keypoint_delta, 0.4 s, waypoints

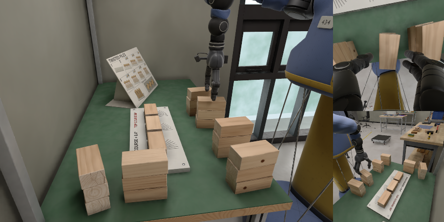R 199 314 863, 0 100 0, 6 0 100, 81, tips 0 -53 177, 15 51 178, -15 51 178. Base. Camera 486, 0 43 90, 100 0 0

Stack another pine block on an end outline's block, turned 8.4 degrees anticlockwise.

R500535499503499516502499485t500508500i500492500m500492500 B500500500
